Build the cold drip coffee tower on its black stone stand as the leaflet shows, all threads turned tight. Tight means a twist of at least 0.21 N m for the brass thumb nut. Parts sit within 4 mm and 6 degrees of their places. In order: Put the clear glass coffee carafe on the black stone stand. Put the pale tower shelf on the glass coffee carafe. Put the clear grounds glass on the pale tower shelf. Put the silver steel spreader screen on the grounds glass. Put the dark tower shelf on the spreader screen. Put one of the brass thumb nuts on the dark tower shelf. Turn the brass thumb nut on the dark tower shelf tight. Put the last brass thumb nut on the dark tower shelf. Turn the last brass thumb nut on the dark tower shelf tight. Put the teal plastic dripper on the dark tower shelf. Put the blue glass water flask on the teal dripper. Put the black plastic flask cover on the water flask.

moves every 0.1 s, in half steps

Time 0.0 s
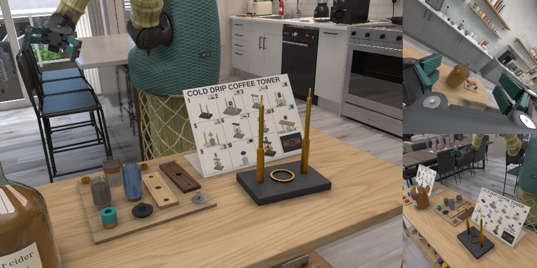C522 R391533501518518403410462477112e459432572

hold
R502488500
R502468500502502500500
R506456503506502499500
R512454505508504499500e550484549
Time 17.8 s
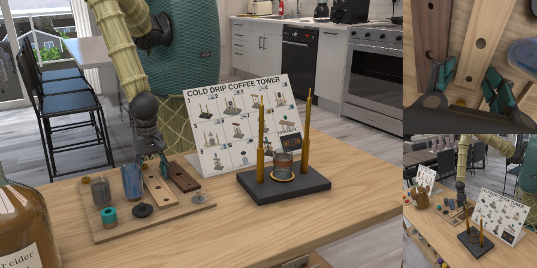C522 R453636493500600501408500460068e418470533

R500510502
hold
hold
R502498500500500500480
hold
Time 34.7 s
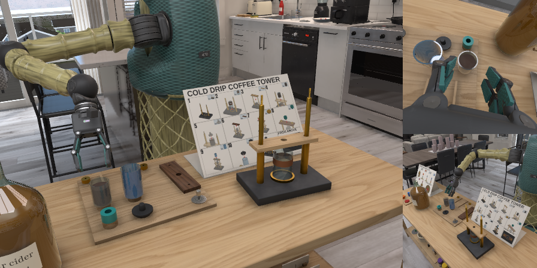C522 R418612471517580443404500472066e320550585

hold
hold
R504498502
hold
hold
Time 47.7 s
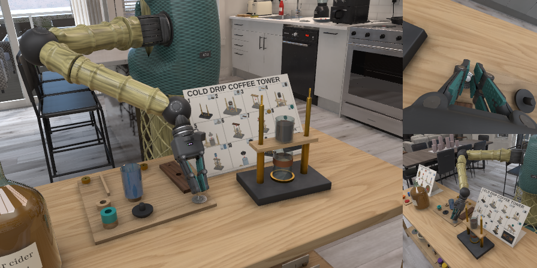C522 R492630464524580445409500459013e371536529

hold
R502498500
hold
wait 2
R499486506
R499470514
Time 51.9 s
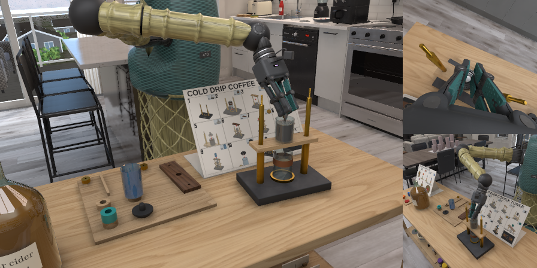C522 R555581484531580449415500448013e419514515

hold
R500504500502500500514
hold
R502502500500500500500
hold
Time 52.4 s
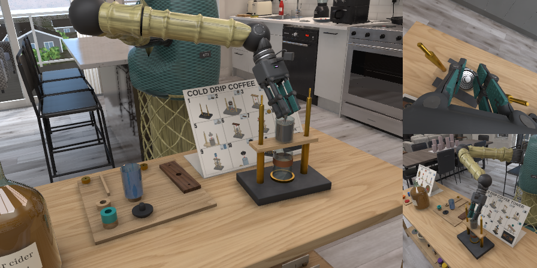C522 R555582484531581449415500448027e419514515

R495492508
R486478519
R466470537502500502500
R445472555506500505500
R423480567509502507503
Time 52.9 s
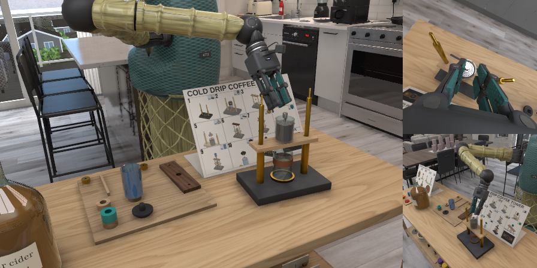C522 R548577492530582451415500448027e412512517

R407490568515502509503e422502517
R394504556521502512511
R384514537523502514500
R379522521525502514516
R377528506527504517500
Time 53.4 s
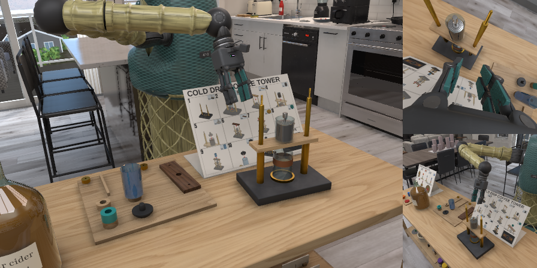C522 R520578504521591465414500449049e388514524

R378534494527504517513
R381538489527502517500
R385548485525502516511e427538533
R393562486525504514500e437542530
R405582487525504514504e454538524
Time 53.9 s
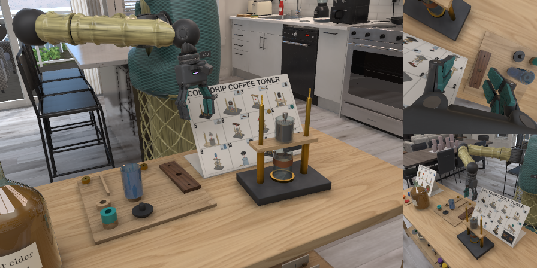C522 R492588503509598484413500451072e367523533

R421596488521502514500e470536515
R443602490515502509500
R462600496511502507500
R476588498508500505500
R490568499
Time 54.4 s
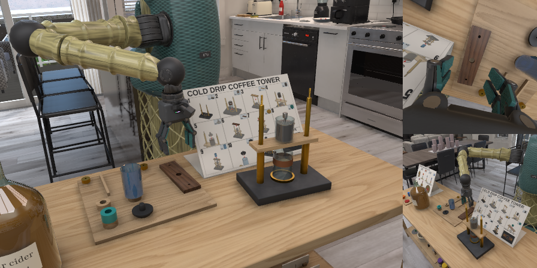C522 R475616500500600501412501453076e362531535

R496548500
R500530502
R500516502
hold
hold
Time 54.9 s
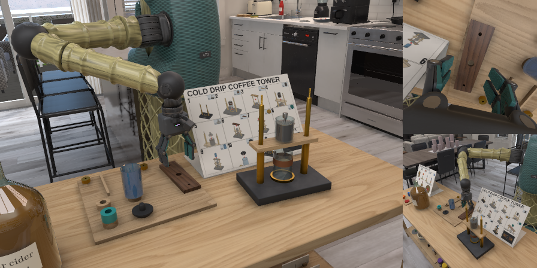C522 R474624500500600501412501453076e363532535

hold
hold
R502516502
R500534500
R500548500498500502500
R502550500
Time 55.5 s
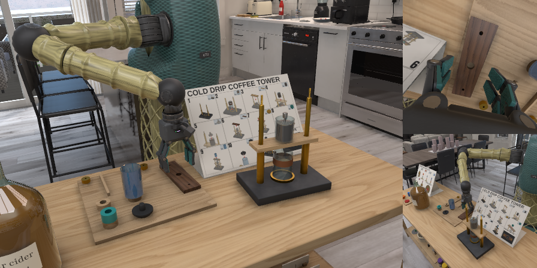C522 R474630500500600500412500453076e365533533

R502542502
R500530500
R500514500
hold
hold
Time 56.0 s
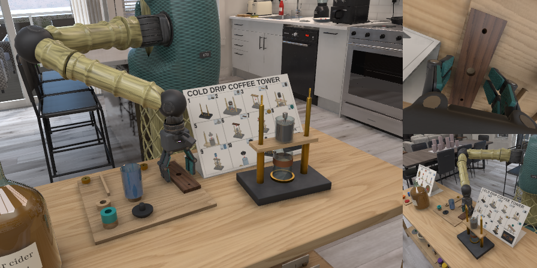C522 R474637500499600500412499453076e367535532

R500498502500500500472
hold
hold
hold
R502500500
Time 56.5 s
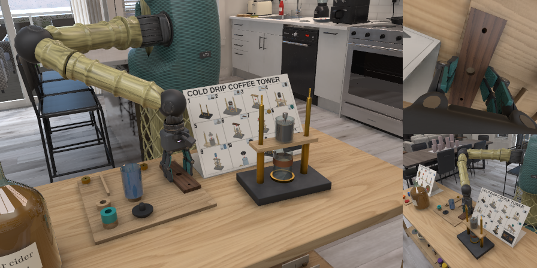C522 R474637500499600500412499453057e367535532

Re496510502
hold
hold
hold
R500478500500498500500
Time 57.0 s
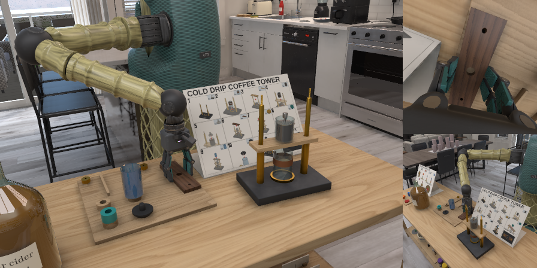C522 R474637500499600500412499453057e366536532

R502452500500496500500
R508420501500488500500
R516400500500480500500
R528388497500472500500
R539384494500466502500
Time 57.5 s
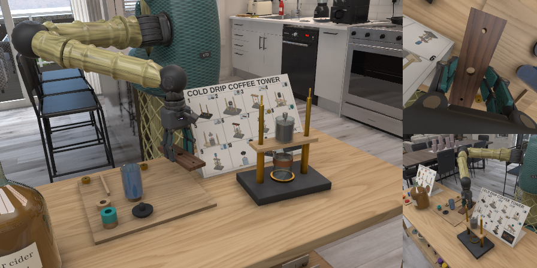C522 R477616500500600500419500441057e365530534

R547382492500460502500
R551384493500458502500e538464482
R557386491500456500500
R559390490500454500500
R565394490500454502500
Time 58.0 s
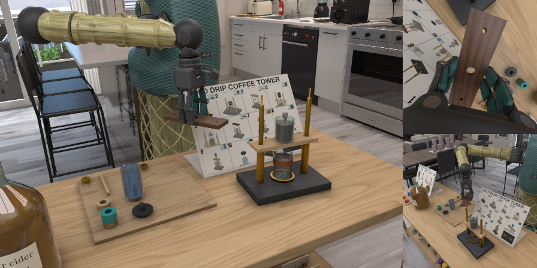C522 R491585497500600500449500414057e375519529

R571398489500454502500
R582404488500454500500
R590416484500454500500e587462474
R602434484500454500500
R612454481498456500500
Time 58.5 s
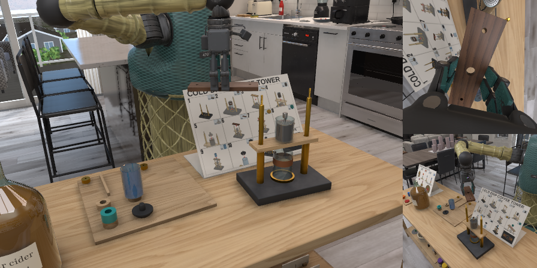C522 R513562492499600501490500401057e397507522

R618472481498458500500
R620490481498462500500
R614508481498468500500
R604520484498472498500e598510487
R582524486498478498500e581516490
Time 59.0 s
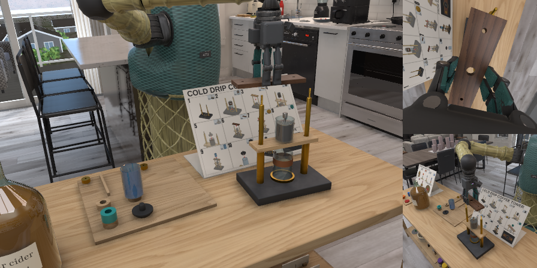C522 R544560487499600500524501403057e428504517

R559522490498486498500
R539516494
R522510496
R510504499
hold
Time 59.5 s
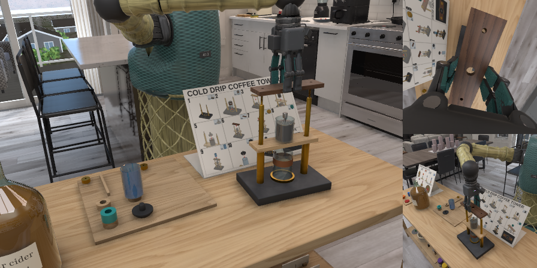C522 R554564485499600500530500405057e438506516

hold
hold
R498502500
R496506500
R496512500
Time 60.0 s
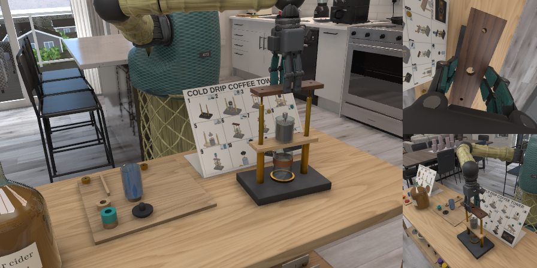C522 R554564485500600500530500405057e437507516

R498512500
R500508500
hold
hold
hold
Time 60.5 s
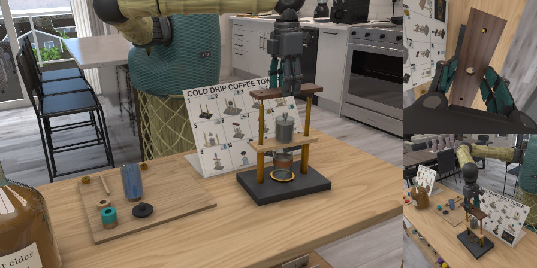C522 R553566485500600500530500405057e437507516

R502514502
R502528502502500500500
R500530502
R500522500
R500510502
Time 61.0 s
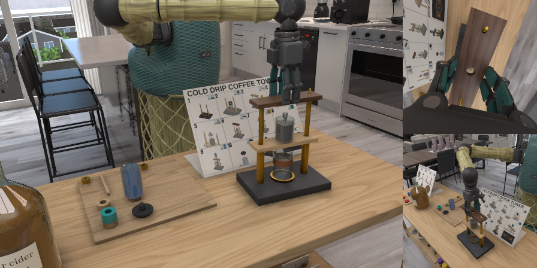C522 R553572485500600501530501405057e437510515

hold
hold
hold
R502502500500500500516
hold
hold
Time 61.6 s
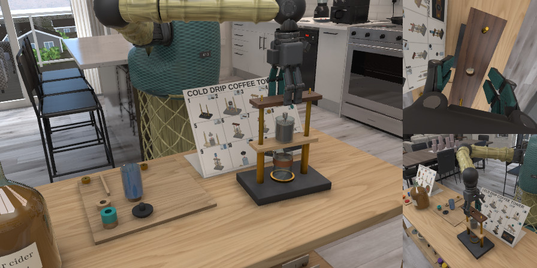C522 R554572485500600500530501405074e437510515

hold
R498488502
R494468503
R475452508
R444448517500496500500
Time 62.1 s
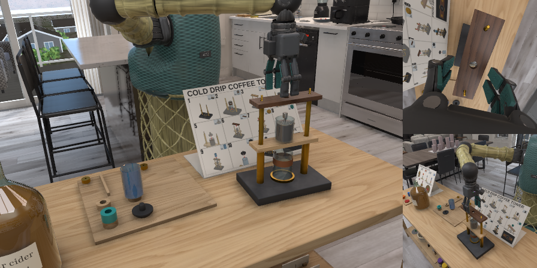C522 R550565486500600500530500405074e434507516

R413458524500492502500
R393472528500488500500e393500510
R385494531500484500500e382514513
R383514531500482502500e380524517
R385532531502482502497
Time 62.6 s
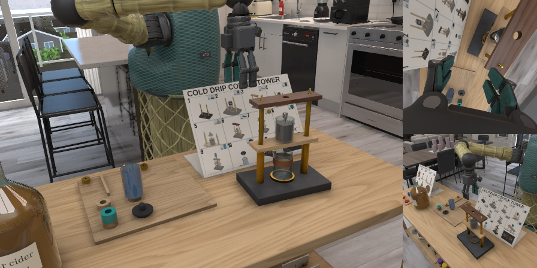C522 R521563494500600499543499410073e406508519

R388544532502480502500
R391554530502480502500
R393560530502480502500
R397566528502478500497
R399568529500478500500
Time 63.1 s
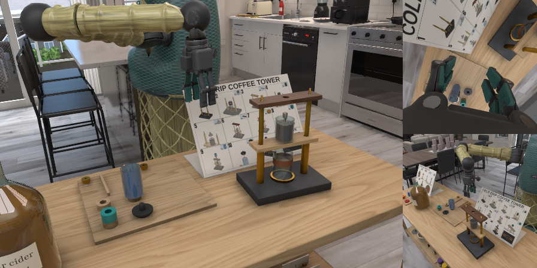C522 R492579502500600500559500419068e377518528

R399572527500480502500
R403572527500480502500
R405574527502480502496
R405574527502482502500
R407576525500484500500
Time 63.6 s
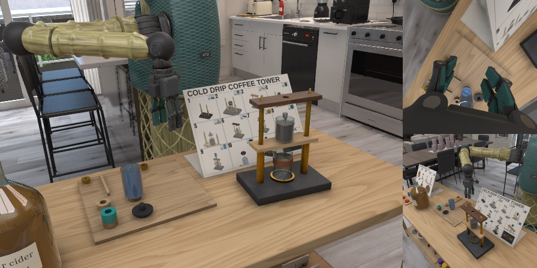C522 R466599509500600500573500431064e353531543

R409578523500484500500
R413578524500486502500
R423576523500492502500
R440566516500496500500
R459554512
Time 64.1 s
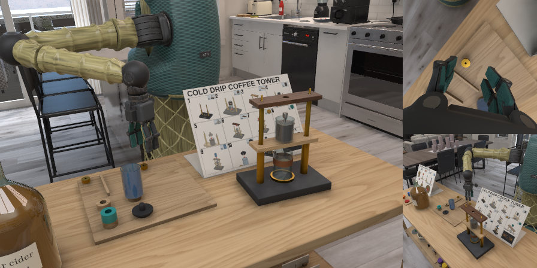C522 R447617515500600500579500438064e336541559

R475540508
R487528505
R498516502
R500506500
hold
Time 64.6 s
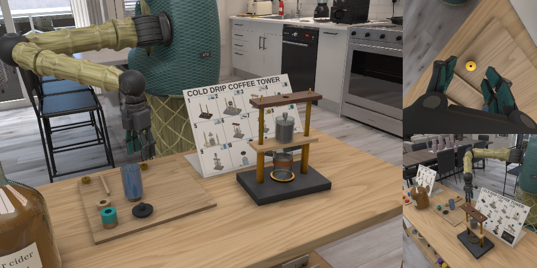C522 R443624516500600500579500438064e334542562

hold
hold
R504514500500500500484
R504530498500498500480
R504540498
R502542500
